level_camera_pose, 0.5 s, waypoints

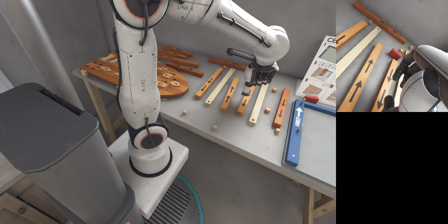R 358 450 622, 0 100 1, 55 -1 84, 24, tips 23 35 155, 24 98 156, 9 62 105, -14 57 94, -30 55 85. Base. Camera 1409, -1 69 73, 100 1 0
R589613405500600501555499584024t500500500i500500500m500500500r500500500l500500500 B500500500

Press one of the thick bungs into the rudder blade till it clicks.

R608616398500600501555499583024
